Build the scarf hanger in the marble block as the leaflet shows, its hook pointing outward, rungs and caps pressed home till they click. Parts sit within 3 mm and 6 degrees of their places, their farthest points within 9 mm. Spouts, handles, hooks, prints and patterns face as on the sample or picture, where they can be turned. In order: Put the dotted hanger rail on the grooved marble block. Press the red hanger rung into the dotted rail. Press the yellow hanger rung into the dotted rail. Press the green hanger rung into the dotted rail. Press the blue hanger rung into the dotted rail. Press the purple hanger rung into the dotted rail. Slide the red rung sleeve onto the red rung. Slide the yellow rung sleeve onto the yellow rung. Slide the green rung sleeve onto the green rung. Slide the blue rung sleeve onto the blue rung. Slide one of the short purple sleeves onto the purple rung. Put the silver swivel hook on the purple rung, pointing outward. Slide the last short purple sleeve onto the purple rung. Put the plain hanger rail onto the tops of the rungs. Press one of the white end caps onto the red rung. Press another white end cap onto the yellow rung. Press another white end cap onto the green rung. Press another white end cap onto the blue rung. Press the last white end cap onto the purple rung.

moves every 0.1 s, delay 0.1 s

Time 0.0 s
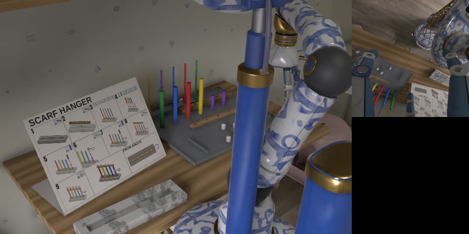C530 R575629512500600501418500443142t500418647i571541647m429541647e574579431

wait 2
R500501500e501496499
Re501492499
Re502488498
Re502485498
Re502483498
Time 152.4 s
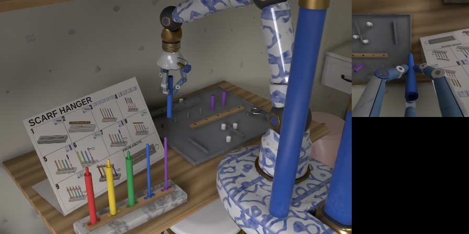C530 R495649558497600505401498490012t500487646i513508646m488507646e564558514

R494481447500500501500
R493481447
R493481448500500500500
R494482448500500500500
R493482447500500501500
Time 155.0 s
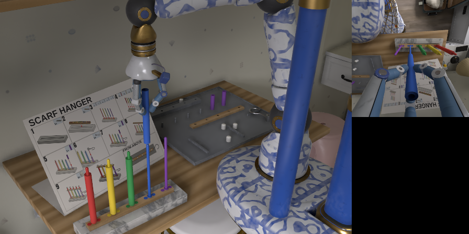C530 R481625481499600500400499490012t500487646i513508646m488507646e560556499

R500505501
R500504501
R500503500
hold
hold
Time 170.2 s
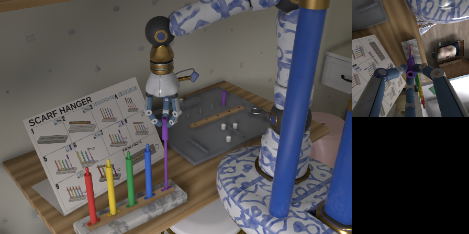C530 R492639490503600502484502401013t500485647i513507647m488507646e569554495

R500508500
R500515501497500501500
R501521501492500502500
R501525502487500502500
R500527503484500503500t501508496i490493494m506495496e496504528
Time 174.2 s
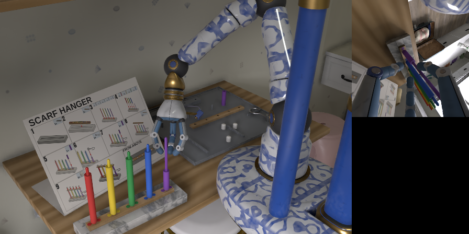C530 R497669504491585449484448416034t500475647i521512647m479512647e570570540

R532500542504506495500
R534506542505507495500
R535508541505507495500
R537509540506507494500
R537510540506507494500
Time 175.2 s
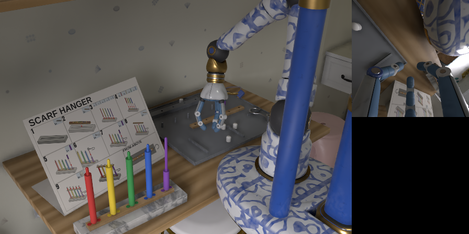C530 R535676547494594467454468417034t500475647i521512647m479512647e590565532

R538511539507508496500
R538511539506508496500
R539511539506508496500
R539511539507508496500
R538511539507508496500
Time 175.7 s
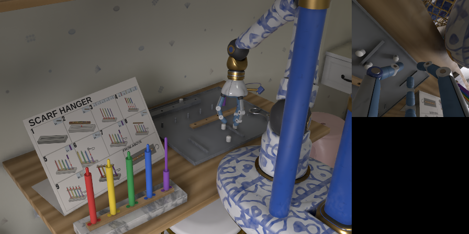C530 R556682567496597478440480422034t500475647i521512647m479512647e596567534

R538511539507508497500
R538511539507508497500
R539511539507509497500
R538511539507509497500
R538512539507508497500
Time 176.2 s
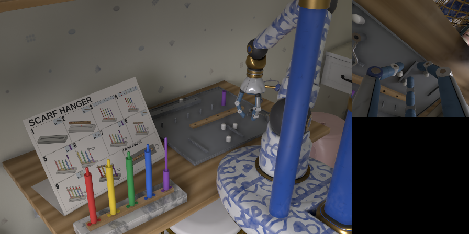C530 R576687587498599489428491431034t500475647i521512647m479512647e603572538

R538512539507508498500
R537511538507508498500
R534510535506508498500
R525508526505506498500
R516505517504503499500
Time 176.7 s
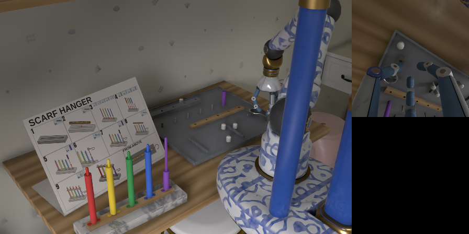C530 R594693605500600498419499441034t500475647i521512647m479512647e608580544

R508502508
R503501503501501500500
hold
hold
hold
hold
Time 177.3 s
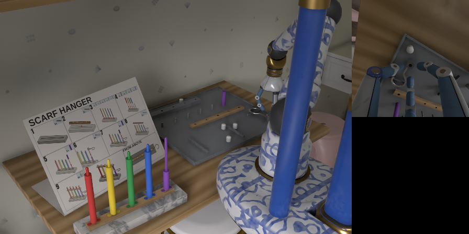C530 R596693608500600500418500442034t500475647i521512647m479512647e609581545

Re492497501
Re483494502
Re479493502
Re479493502
hold
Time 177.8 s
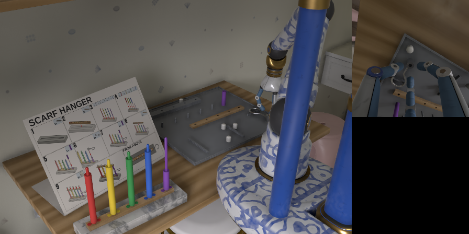C530 R596693608500600500419500442034t500475647i521512647m479512647e602578546

hold
hold
R501502500
R500505500t500503500i498499500m502499500
R500509500t500504499i495497498m504498498
R499511500t500502500i498499500m502499500
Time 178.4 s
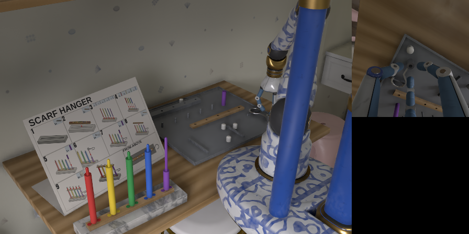C530 R596695608500600500419500442032t500476647i521512647m480512647e601579547

R499512500501499499500t500504499i495497498m505497498
R500511500t500507497i491495496m509495496
R500508500500500500500t500500501i501500500m499500500
R500504500t500498501m497502502
Rt500496502i506503503m494503503
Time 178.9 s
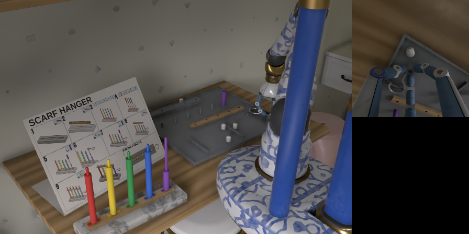C530 R596700608500600501419501442020t500481646i515509645m485508644e601581549

Ri503502501
Rt500503500i499499500m501499500
Rt500505500i495498500m504498500
Rt500505500i496498500
Rt500505500i496498500m504498500
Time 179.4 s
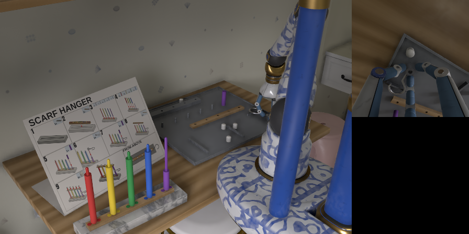C530 R596700608500600501419501442021t500482647i516509647m484509647e601581549

Rt500505500i496497500m504498500
Rt500501500i496497500m504498500
Ri500500499m504498500
Rt500505498i496497498m504498498
Rt500511495i489494494m509495494
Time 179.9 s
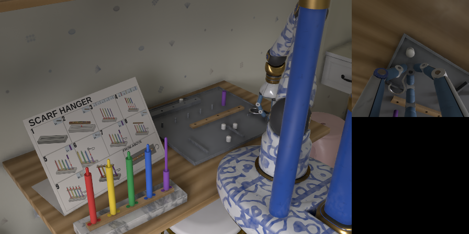C530 R596700608500600501419501442017t500484647i515508647m487508647e601581549

Rt500514494i484491492m513492492
Rt500511495i487493493m510493494
hold
Rm511495494
Ri489492493
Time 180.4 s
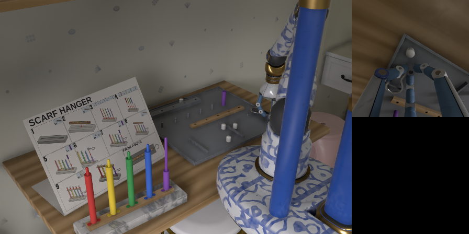C530 R596700608500600501419501442014t500486647i513509646m487507646e601581549

hold
hold
R499495500
R499489500
R497479498500501500500
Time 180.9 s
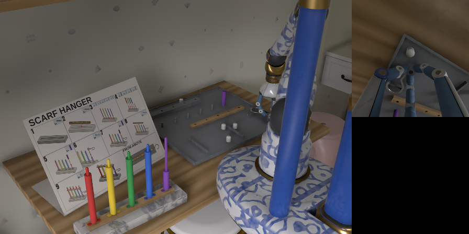C530 R596698608500600501419501442014t500486647i513508646m487507646e601580548

R494472494500502500500t500511495i488491493m512494493
R486468485500506500500t500510495m512495494
R477469477500510500500
R469473469500513500500t500511494i487490492m513494492
R465477464500514500500t500513493i485489491m515493491
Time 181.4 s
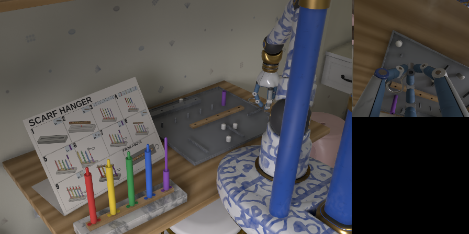C530 R586683599501600502412501453014t500486646i514508646m487507646e593568536

R463479461499515501500m516492491
R462480461499516501500t500513494
R462481461499517500500i484488490
R462482461499516500500
R461482461499516501500
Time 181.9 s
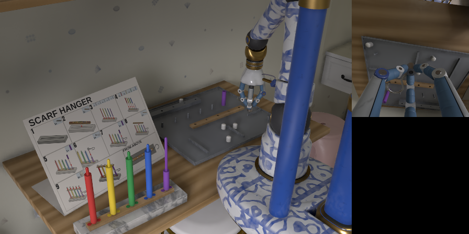C530 R566673578501600502402501479013t500486646i514508646m488507646e581558517

R461482461499516501500
R462482461499516501500
R462482461499516501500
R461482461499516501500
R461482461499516500500
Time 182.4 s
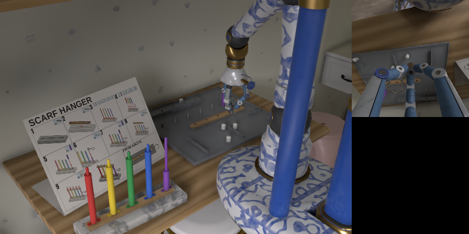C530 R546663558500600502400500508013t500486646i514508646m488507646e575554497

R461482460499516500500
R462482460499516501500
R463482460499516501500
R463482459499517501500
R464482458499517501500
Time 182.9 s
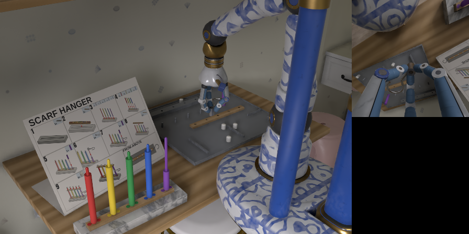C530 R526654537501600502407500537013t500486646i514508646m488507646e574554482

R465482457499516501500e499503478
R467483456499516501500
R467482455499516501500
R468482455499516501500
R468483454499516501500
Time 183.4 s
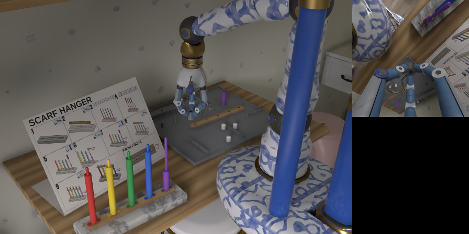C530 R509645513500600502422499562013t500486646i514508646m488507646e574556471

R468485454499516500500e494503493
R468487455499516500500e490503494
R472494461499514501500e488502496
R478502468498511501500e488502495
R486506481498507501500e490502496
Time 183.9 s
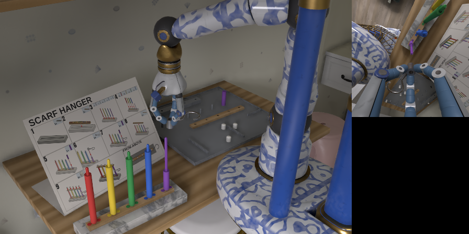C530 R494641492501600502440499580013t500486646i514508646m488507646e569558467

R492506492499504501500e495501499
R497503498t500511495i487489492m513494493
Rt500509496i490490494m511496495
R500500500
hold
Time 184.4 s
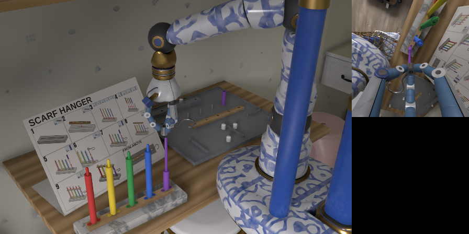C530 R492643490500600501443499582014t500486647i514507647m488508646e567558467

Ri488491493
hold
hold
R500500500500499500500i488492493m510494494
R501501500500498500500
R501502500500497500500
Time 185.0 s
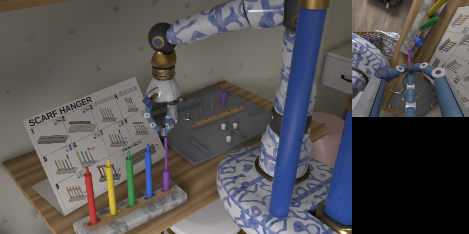C530 R492644490500600501442499582014t500486647i514508647m488508646e567558467

R502503500501496500500
R502504500501496500500
R502504499500496500500
R502504500500497500500
R501505500
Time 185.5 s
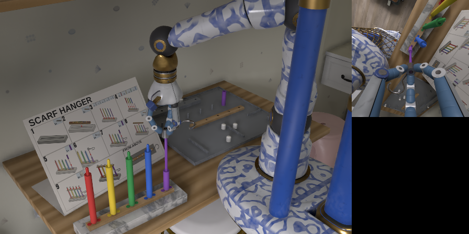C530 R493646490500600502437499577014t500486647i514508646m488508646e568557468

R501504500
R500503500
R500502500
Rt501510495i488492493m509494495
hold
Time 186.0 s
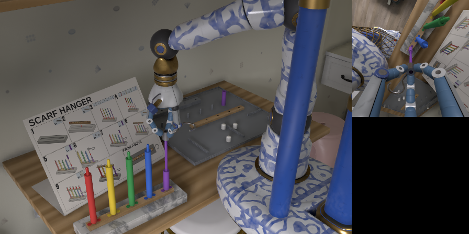C530 R493647490500600502437499577014t500486647i514508646m488508646e567558468

hold
R500504500
R500509500
R500518501
R500527501e488502499
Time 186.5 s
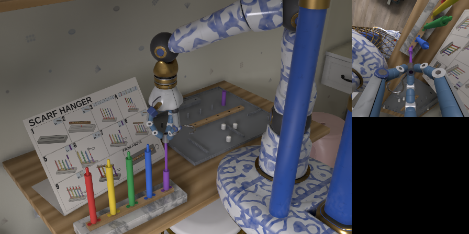C530 R493651490500600502437499577014t500486647i514508646m488507646e566558467

R500533501t501510495i487491492m510494494e484503500
R500535500t501511494i486490491m512493493e482504498
R501534500t501513494i484489491m514492492e482506497
R500530500t501513493i484489490m515492491e483505499
R500521500t501513493e487504500
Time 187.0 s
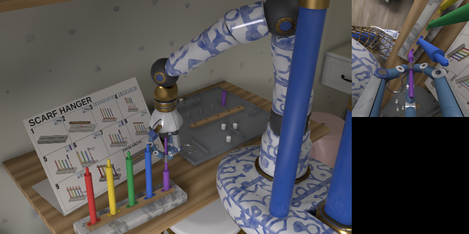C530 R493669490501600502437499577013t500486646i514508646m488507646e556560466

R500513501t501513493
R501506500t501511495i486490492m512493493
Rt501509496i488492493m509495495
Rt501509496
Rt501509496i488491493
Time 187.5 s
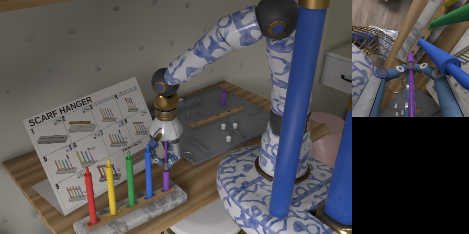C530 R493673490500600502437499577014t500486646i514508646m488507646e554561466

Rt501509496
hold
hold
R500502500500499500500
R500504500500498500500
R500504500
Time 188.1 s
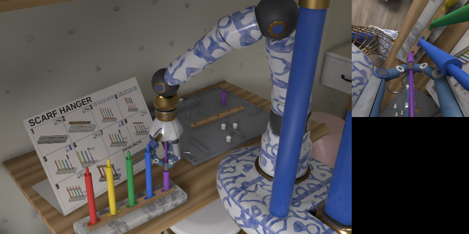C530 R493674490500600502435499576014t500486647i514508646m488507646e554561465

R500503500500499500500t501507497i491493495m507496497
R500502500t500502499i497498499m502499499
Rt500499500i501500500m499500500
Rt500499500i501501500m499501500
Rt500498500i502501500m499501500
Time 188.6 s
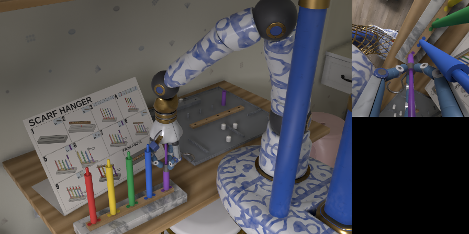C530 R493675490500600502435499576017t500484647i515509647m486508646e553562465

Rt500498500m498501500
Rt500495500i504502500m496502500
Rm496502500
Ri502501500m497502500
hold
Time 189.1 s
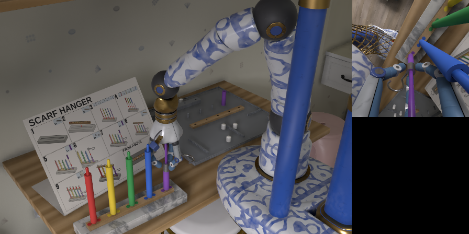C530 R493675490500600502435499576027t500479647i519511647m482510646e553562465

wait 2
R500497500t500496500i503502500m497502500
R500493500
R500481501
R500469501
R500458500
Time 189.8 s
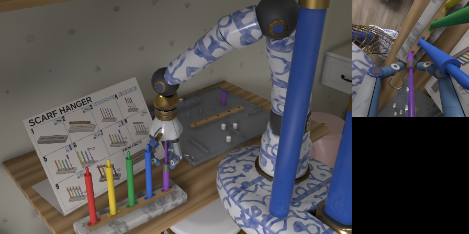C530 R493669490500600502435499576034t500475647i521512647m479512646e558559468

R501452500500499499500t500501500e527488528
R502456504e524489536
R503463509e520492536
R507473519e516495520
R513485532
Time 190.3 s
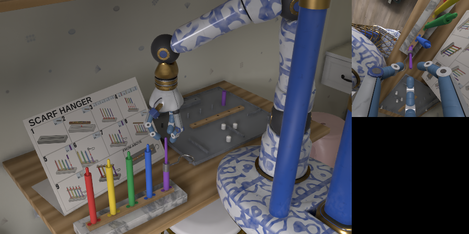C530 R494648492500600502434499575033t500476647i522513647m479512646e570554483

R518496542
R520504548
R520509551
R520512551
R520513551
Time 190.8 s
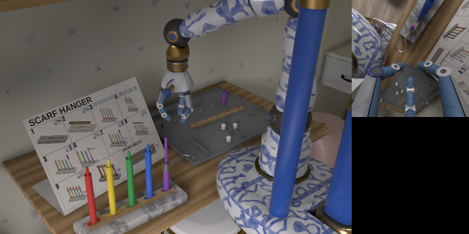C530 R503648516500600501434499575033t500476647i522513647m479512646e571554484

R520514551
R520514551
R520514551
R520513551
R519513551
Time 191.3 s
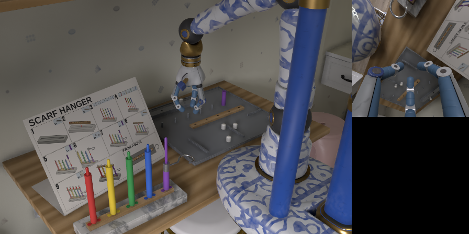C530 R514655542501600501434500575033t500476647i522513647m479512646e572554501

R519514551
R519514551
R520514551
R520514551500500501500e510513539
R519514551e511516539
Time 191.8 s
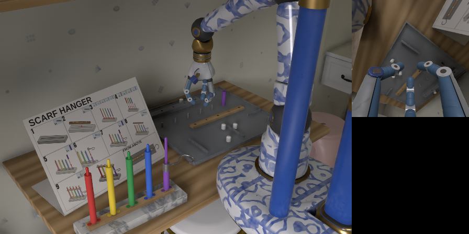C530 R525662569501600501434500575033t500476647i522513647m479512646e575559522

R519513552e510517537
R519513551e509518535
R519514551e508520534
R519514551e507522533
R519514551e507524532
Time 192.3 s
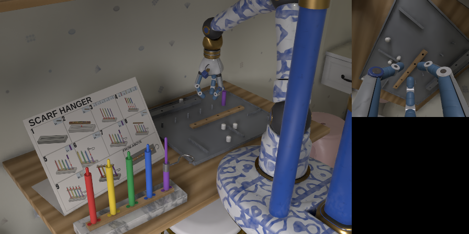C530 R535669595500600500434500575033t500476647i522513647m479512646e580570541

R519514551e506526531
R520514551e505529530
R519514551e504531530
R519514551e503534529
R518513550e500536528
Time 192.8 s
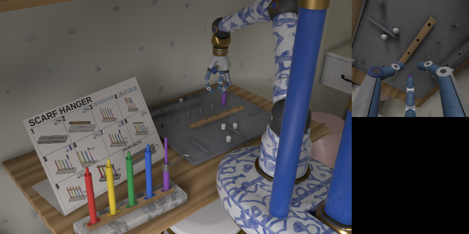C530 R546677621500600500434500575033t500476647i522513647m479512646e583586557

R518513549e498539526
R514511540
R510508528
R505503516
R502501507
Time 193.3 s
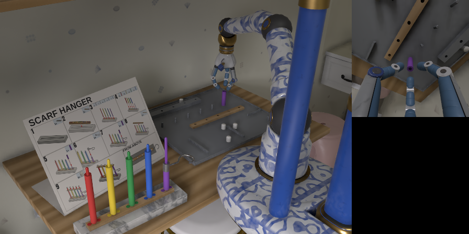C530 R554682641500600500435500576033t500476647i522513647m479512646e581602567

hold
hold
hold
hold
hold
Re492496499
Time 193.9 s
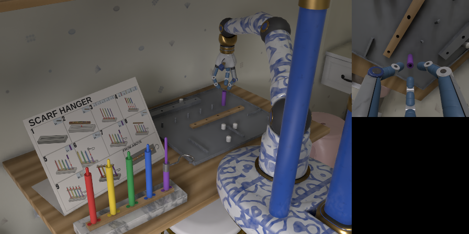C530 R554683642500600501435500576033t500476647i522513647m479512646e581602567

Re486493497
Re485494497
R501500500
Re494498499
hold
